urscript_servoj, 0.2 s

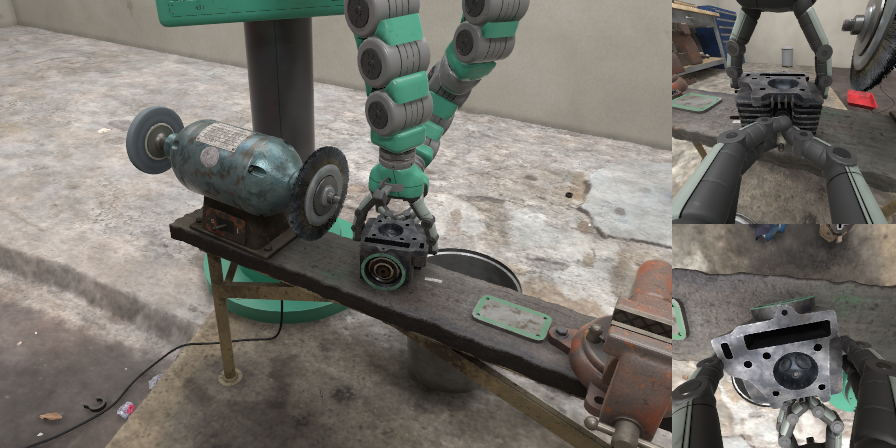R joints -33 27 8 16 -3 11 152, 651 48 511, 2 2 -100, -67 -74 -3, 121, tips 0 -71 146, 12 66 147, -12 69 147. L joints 21 35 -6 28 -42 -34 60, 570 89 488, 81 -53 -26, -56 -83 -5, 0, tips 0 6 144, 12 0 143, -12 -10 146. Camera 1404 -304 1059, -81 26 -53, 31 95 0
servoj([-0.5725, 0.4764, 0.1341, 0.2728, -0.0455, 0.1982, 2.6478]) # right
rq_move(10) # right
set_thumb([0.000, -0.071, 0.146]) # right
set_index([0.012, 0.066, 0.147]) # right
set_middle([-0.012, 0.069, 0.147]) # right
servoj([0.3701, 0.6148, -0.0992, 0.4884, -0.7245, -0.5875, 1.0419]) # left
rq_move(255) # left
set_thumb([0.000, 0.006, 0.144]) # left
set_index([0.012, 0.000, 0.143]) # left
set_middle([-0.012, -0.010, 0.146]) # left

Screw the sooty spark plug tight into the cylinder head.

servoj([-0.5700, 0.4745, 0.1345, 0.2756, -0.0472, 0.1953, 2.6414]) # right
rq_move(40) # right
set_thumb([0.000, -0.043, 0.151]) # right
set_index([0.012, 0.044, 0.150]) # right
set_middle([-0.012, 0.047, 0.151]) # right
servoj([0.3971, 0.6158, -0.1235, 0.4869, -0.7056, -0.5857, 0.5253]) # left
set_thumb([0.000, -0.009, 0.136]) # left
set_index([0.012, 0.006, 0.140]) # left
set_middle([-0.012, 0.004, 0.139]) # left
